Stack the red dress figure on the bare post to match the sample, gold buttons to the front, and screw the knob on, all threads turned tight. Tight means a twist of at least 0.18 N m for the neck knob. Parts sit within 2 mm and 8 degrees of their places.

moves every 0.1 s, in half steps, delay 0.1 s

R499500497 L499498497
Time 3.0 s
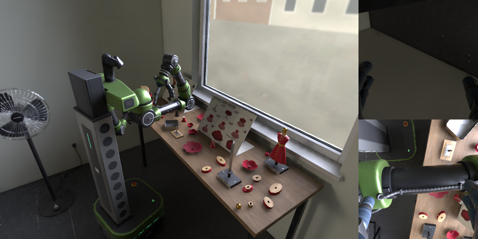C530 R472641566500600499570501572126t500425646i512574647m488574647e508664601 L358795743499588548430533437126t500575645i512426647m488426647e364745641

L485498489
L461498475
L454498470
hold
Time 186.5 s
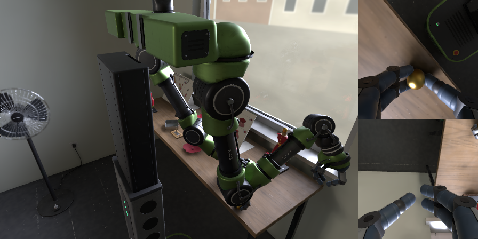C530 R629651395513598511438500578007t500487645i512511646m488511647e544648388 L569732435500600500403500525013t500515645i512485646m488485646e515637461

hold
L509492507501506506500
L523480516503514512500
L547464537502530516500
L565450556500546518500
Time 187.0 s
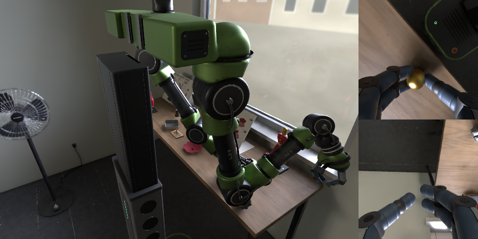C530 R629651395513598511438500578007t500487645i512511646m488511647e544648388 L571731437496600501405496530013t500515645i512485646m488485646e519635460

L577438582496560518500
L579432598492566517500e612394509
L571432615488566517500
L563432624484562517500
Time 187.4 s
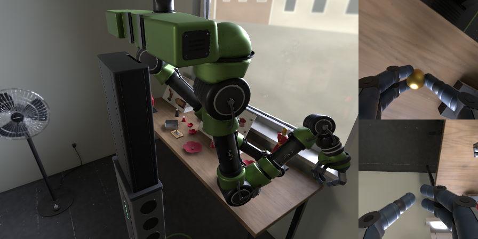C530 R629651395513598511438500579007t500487645i512511646m488511647e544648388 L585721450486599501421488560013t500515645i512485646m488485646e536621459

L547440635482554518500
L533446642480544518500
L516452646481532514500
L502458645483524510500
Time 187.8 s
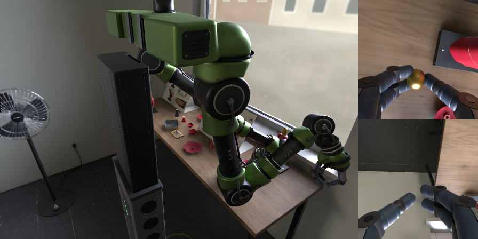C530 R629651395513598511438500578007t500487645i512511646m488511647e544648388 L594712472475597496444489582013t500515645i512485646m488485646e545613468

L489466636488518503500
L482470623492516495500
L474476608499514488500
L471480598504512480500
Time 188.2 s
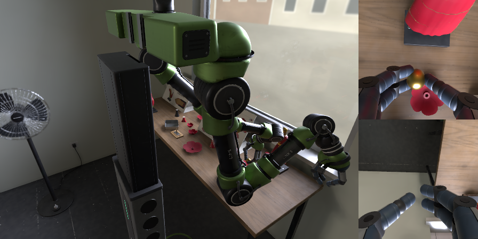C530 R629651395513598511438500578007t500487645i512511646m488511647e544648388 L594706494473596492453494588013t500515645i512485646m488485646e536624481

L467484591508512475500
L465484591509514469500
L461484595512514461500
L459484597514516457500
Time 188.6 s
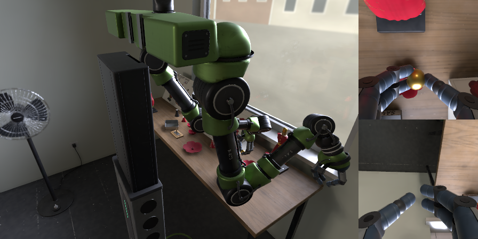C530 R629651395513598511438500578007t500487645i512511646m488511647e544648388 L589703510487599496460498591013t500515645i512485646m488485646e520636486

L457486592516514455500
L460486581516514459500
L473490556511510471500
hold
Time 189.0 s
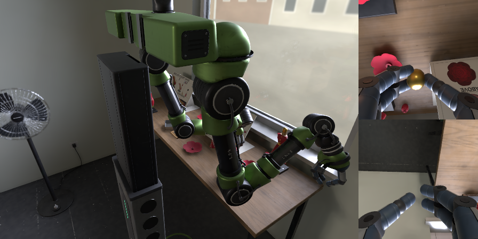C530 R629651395513598511438500578007t500487645i512511646m488511647e544648388 L584701526512599504467500595013t500515645i512485646m488485646e500646487

hold
L498498500
hold
hold
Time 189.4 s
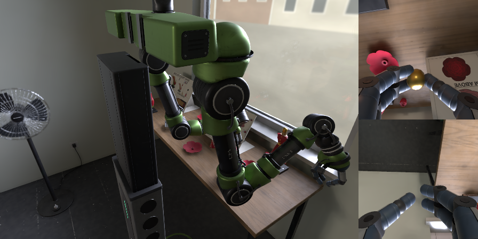C530 R629651395513598511438500578007t500487645i512511646m488511647e544648388 L583701528516599505469500595013t500515645i512485646m488485646e496647487

R496494500 L496494500
R496482500e502484500 L498482500e502482500
R498464500e502466500 L498464500e502464500
R498448500e502450500 L498448500e502450500
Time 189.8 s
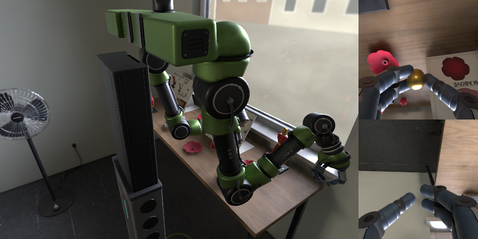C530 R629650395513598511438500578007t500487645i512511646m488511647e544648388 L583699528516599505469500595013t500515645i512485646m488485646e495647487

R498444500e502446500 L498444500e502446500
R496450500e500448500 L498450500e502446500
R496466500e498462500 L498466500e502462500
hold
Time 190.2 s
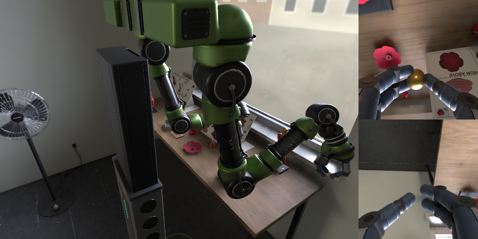C530 R629641395514598511438500578007t500487645i512511646m488511647e544639388 L583690528516599505469500595013t500515645i512485646m488485646e495638487

R498494500
hold
hold
hold
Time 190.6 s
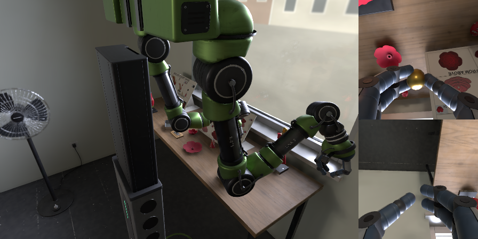C530 R629640395513598511438500578007t500487645i512511646m488511647e544637388 L583689528516599505469500595013t500515645i512485646m488485646e496636487

hold
R496498500 B499501500
B494504501
B484509502
B472514503
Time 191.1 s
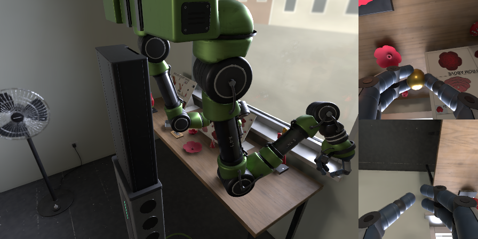C530 R629640395513599511438500578007t500487645i512511646m488511647e543637388 L582690528516599505469500595013t500515645i512485646m488485646e494636487

B461520504
B453524505
B447528506
B444529507
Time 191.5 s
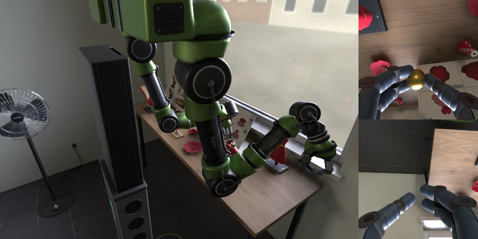C530 R612640396513599511437500578007t500487645i512511646m488511647e525637388 L564689529516599505468500595013t500515645i512485646m488485646e476636487

B442530507
B443529507
B446528506
B452525506
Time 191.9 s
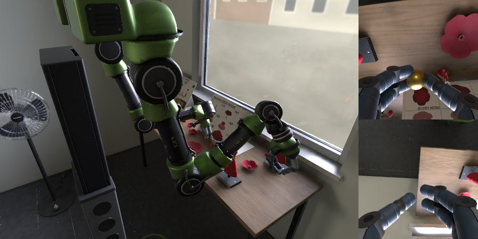C530 R584640399513598511436500576007t500487645i512511646m488511647e499637389 L534689531516599506466500594013t500515645i512485646m488485646e448636486

B459522505
B468517504
B479511502
B490505501
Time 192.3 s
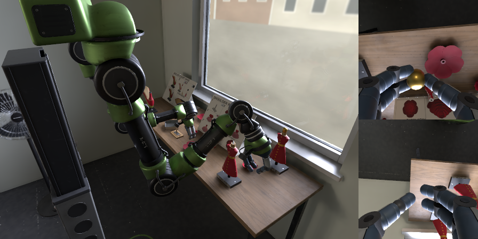C530 R564639400513598512434500575007t500487645i512511646m488511647e480637389 L511689531516598506464500593013t500515645i512485646m488485646e427636486

hold
hold
hold
hold
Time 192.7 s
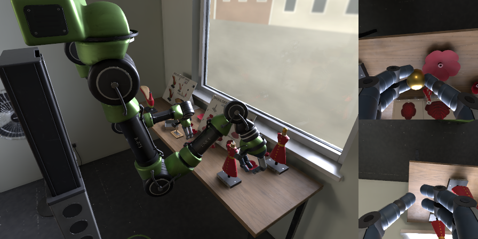C530 R562640400513598512434500575007t500487645i512511646m488511647e477637389 L509690531516599506464500593013t500515645i512485646m488485646e424636485

hold
hold
hold
hold
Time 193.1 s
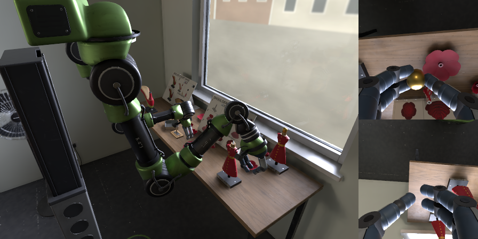C530 R562640400513598512434500575007t500487645i512511646m488511647e477637389 L509689531516599506464500593013t500515645i512485646m488485646e424636485

hold
hold
hold
Lt500489496i500510497m500512496
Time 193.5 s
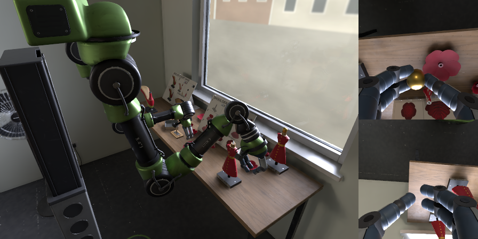C530 R562640400513598512434500575007t500487645i512511646m488511647e477637389 L510689531516599506464500593013t500515645i512485646m488485646e424636485

L498496498498494498500
L507492493493478491500
L518488486486460482500
L529484480482440473500
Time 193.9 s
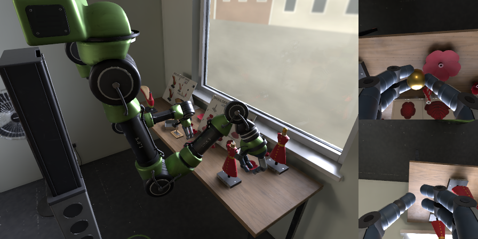C530 R562640400513598512434500575007t500487645i512511646m488511647e477637389 L510689531517598505460502592013t500515645i512485646m488485646e424635486

L536480475476426468500
L539478471474418468500
L541474470474414468500
L541474470474414468500
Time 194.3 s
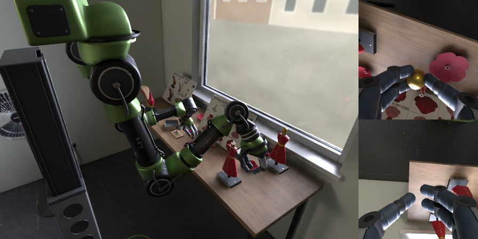C530 R562640400513598512434500575007t500487645i512511646m488511647e477637389 L516686527532595503430521569013t500515645i512485646m488485646e428634487

L541474468474414468500
L541474468474414468500
L541474468474414470500
L541472468474414472500
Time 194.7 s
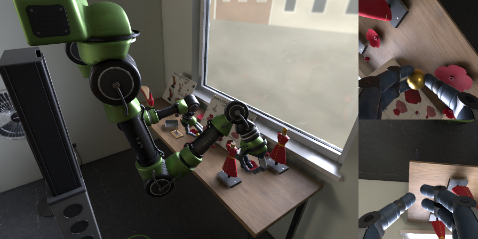C530 R562640400513598512434500575007t500487645i512511646m488511647e477637389 L524682521546588509413544523013t500515645i512486646m488485646e431633487

L541470468473412476500
L541468466470410482500
L543466466469410487500
L543464466469410491500
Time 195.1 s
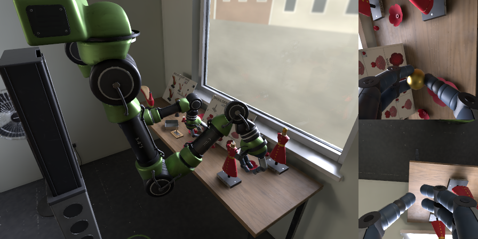C530 R562640400513598512434500575007t500487645i512511646m488511647e477637389 L531677516551583522422555471013t500515645i512486646m488485646e434632487

L543462468468410495500
L541462466468410497500
L541460466468410497500
L541460466468410497500
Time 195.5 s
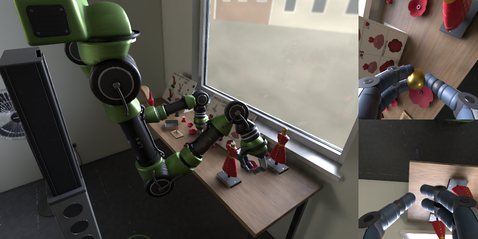C530 R562640400513598512434500575007t500487645i512511646m488511647e477637389 L539671510539587530452548427013t500515645i512486646m488485646e442629487

L541460466470410498500
L541462466470410496500
L539462465470410496500
L541462468470410496500
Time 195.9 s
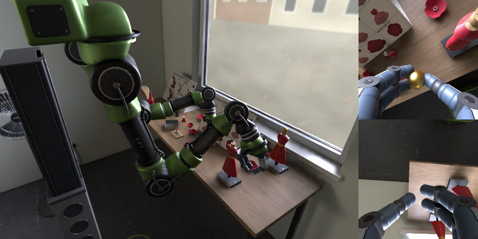C530 R562640400513598512434500575007t500487645i512511646m488511647e477637389 L546665504523592532498533406013t500515645i512486646m488485646e450624487

L541464466472410496500
L541466466472410496500
L541470466473410494500
L541472466473408494500
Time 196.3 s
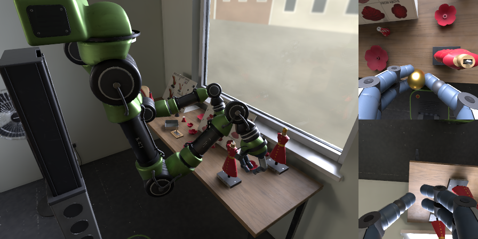C530 R562640400513598512434500575007t500487645i512511646m488511647e477637389 L553659498509597524548517414013t500515645i512486646m488485646e455620486

L544476462472408496500
L544480458472408496500
L546486458474414496500
L544496458478424497500
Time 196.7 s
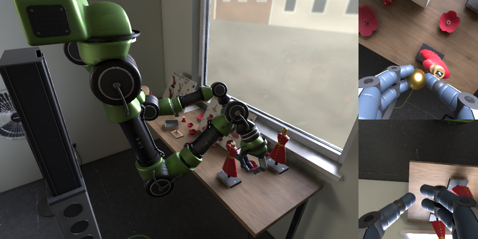C530 R562640400513598512434500575007t500487645i512511646m488511647e477637389 L561656491501599511586505450013t500515645i512486646m488485646e460617484

L537498467484442498500
L521500479490466499500
L507498491
hold
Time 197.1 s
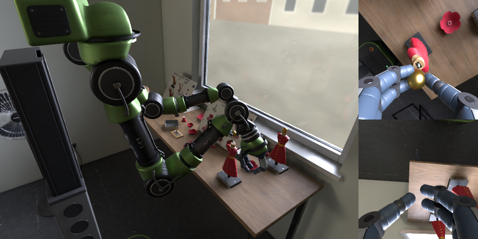C530 R562640400513598512434500575007t500487645i512511646m488511647e477637389 L568655484499600500599501484013t500515645i512486646m488485646e465613482

hold
L496498501500500498500
hold
hold
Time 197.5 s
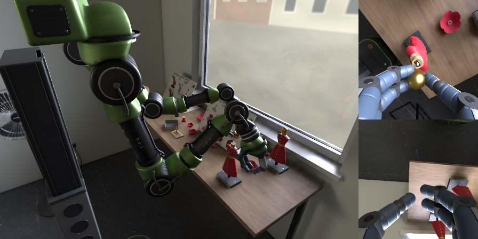C530 R562640400513598512434500575007t500487645i512511646m488511647e477637389 L568655484500600500599500486013t500515645i512486646m488485646e465613482

hold
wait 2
L493498503
hold
hold
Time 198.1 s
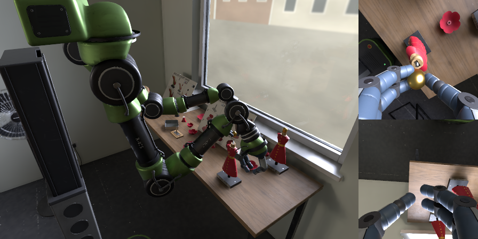C530 R562640400513598512434500575007t500487645i512511646m488511647e477637389 L568656484500600500599500486013t500515645i512486646m488485646e464613482

hold
L496514499
L498530500t500490497i500508497
L498540500t500491497m500510496
L498540500i500507497
